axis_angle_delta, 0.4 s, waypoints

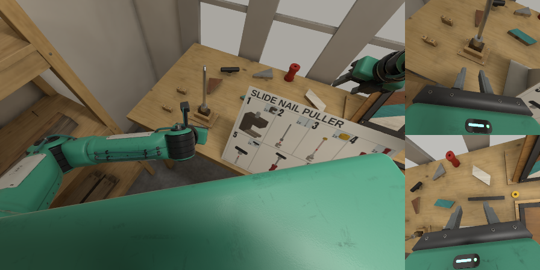R 434 -533 247, 46 -14 -88, -54 -83 -15, 52. L 459 -46 95, 66 -27 -71, -37 -93 1, 30. Base. Camera 119 -14 634, 49 -8 -87, -17 -99 0

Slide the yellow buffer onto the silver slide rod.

right position: -6.4 -12.1 -6.7; rotation: -0.35 -0.39 0.86 19.4
left position: 0.0 0.0 0.0
base: 0.0 0.0 0.0
